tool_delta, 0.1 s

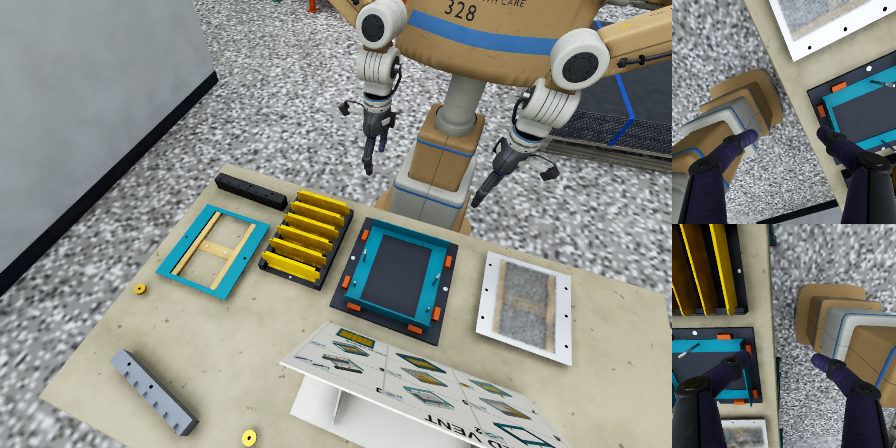R 95 581 599, 7 100 -3, 42 0 91, 67, tips 0 -45 146, 0 39 147. L 338 576 486, -6 100 5, -70 -1 -72, 66, tips 0 45 146, 0 -38 147. Base. Camera 740, 0 82 57, 100 1 0

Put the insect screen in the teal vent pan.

R464494521501499500490t500508500i500497500 L516501520497499471491t500492500i500502500 B500500500
